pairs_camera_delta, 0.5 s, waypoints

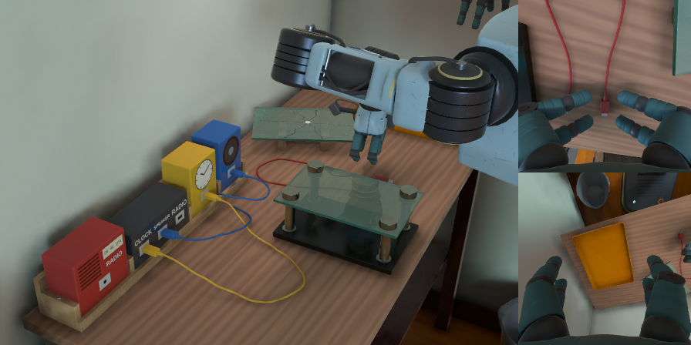R 507 -358 1583, -1 85 52, -70 37 -61, 112, tips 19 -66 131, 19 66 131, -19 66 131, -19 -66 131. L 231 -26 1514, -3 85 53, 31 -49 81, 28, tips 19 22 109, 19 -22 109, -19 -22 109, -19 22 109. Base. Camera 1599, 1 -85 -52

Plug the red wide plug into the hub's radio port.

R: position x=-1 y=+0 z=+0 | L: position x=+10 y=+51 z=+28 rotation rx=+0.0 ry=+1.2 rz=+0.5 grip=-1 thumb thumb_x=+0 thumb_y=+0 thumb_z=+0 index index_x=+0 index_y=+0 index_z=+0 middle middle_x=+0 middle_y=+0 middle_z=+0 ring ring_x=+0 ring_y=+0 ring_z=+0 | base forward=+0 left=+0 turn_left=+0.0
